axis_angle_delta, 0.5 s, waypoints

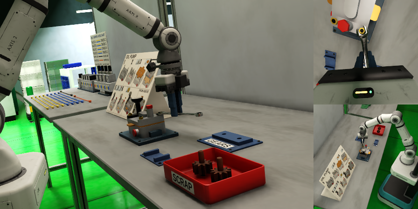R 591 102 83, 1 0 -100, 79 61 0, 13. Camera 355 -971 301, 16 97 -17, 97 -18 -13

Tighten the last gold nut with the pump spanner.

position: 1.3 -0.5 1.0; rotation: 0.03 0.03 1.00 2.8; gripper: 0.0
